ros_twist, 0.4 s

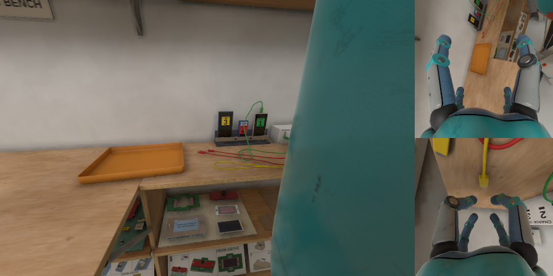R 16 -753 58, -32 -58 -75, 36 -80 48, 38, tips 0 -25 123, 25 0 123, 0 26 123, -26 0 123. L 343 41 443, 6 -83 -55, -100 -2 -9, 126, tips 0 73 123, 73 0 123, 0 -73 123, -73 0 123. Base. Head -57 20. Camera 126 -78 281, 51 -79 -34, -84 -54 0

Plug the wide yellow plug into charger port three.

right_twist: {linear: {x: -0.003, y: 0.001, z: -0.020}, angular: {x: 0.00, y: 0.02, z: -0.02}}
right_gripper: {position: 0.038}
right_thumb: {thumb_x: 0.000, thumb_y: 0.000, thumb_z: 0.000}
right_index: {index_x: 0.000, index_y: 0.000, index_z: 0.000}
right_middle: {middle_x: 0.000, middle_y: 0.000, middle_z: 0.000}
right_ring: {ring_x: 0.000, ring_y: 0.000, ring_z: 0.000}
left_twist: {linear: {x: 0.000, y: 0.000, z: 0.000}, angular: {x: 0.00, y: 0.00, z: 0.00}}
left_gripper: {position: 0.126}
left_thumb: {thumb_x: 0.000, thumb_y: 0.000, thumb_z: 0.000}
left_index: {index_x: 0.000, index_y: 0.000, index_z: 0.000}
left_middle: {middle_x: 0.000, middle_y: 0.000, middle_z: 0.000}
left_ring: {ring_x: 0.000, ring_y: 0.000, ring_z: 0.000}
cmd_vel: {linear: {x: 0.000, y: 0.000}, angular: {z: 0.000}}
head: {pan: 0.00, tilt: 0.00}
